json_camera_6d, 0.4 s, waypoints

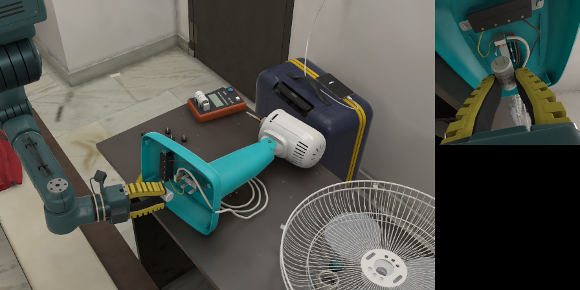R -131 119 1233, 93 -16 33, 8 -78 -62, 19. Base. Camera 1764, 0 -74 -68
{"arm": {"position": [-0.131, 0.119, 1.233], "rotation": [-0.354, -0.601, 0.717, 0.083, -0.784, -0.616], "gripper": 0.019}, "base": [0.000, 0.000, 0.000]}

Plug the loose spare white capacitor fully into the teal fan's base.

{"arm": {"position": [-0.096, 0.116, 1.241], "rotation": [-0.355, -0.600, 0.717, 0.083, -0.784, -0.615], "gripper": 0.007}, "base": [0.000, 0.000, 0.000]}
